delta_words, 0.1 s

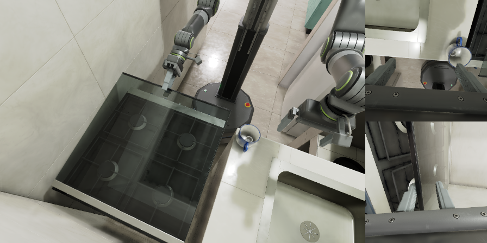R -43 621 504, -33 46 -83, -18 -89 -42, 35. L 362 495 246, 0 100 0, -92 0 38, 110. Camera 748, 3 87 49, 100 -4 0

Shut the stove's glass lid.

R right 2 down 31 away 6 tipaway 1 close 1 L right 0 tipaway 0
